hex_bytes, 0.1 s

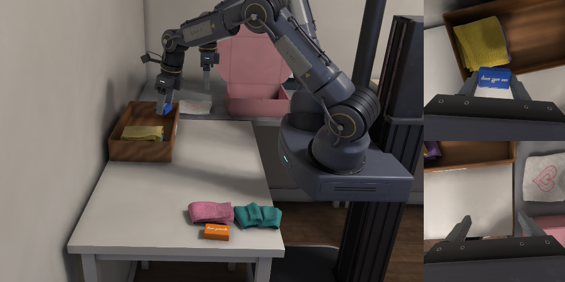R -7 427 1429, 0 100 -3, -1 3 100, 95. L -142 445 1205, -19 98 6, 29 0 96, 59. Base. Camera 1371, 1 42 91, 100 -3 0

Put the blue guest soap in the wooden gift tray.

7B48118077F180680024083A8C383E8187F477C7BE800800800
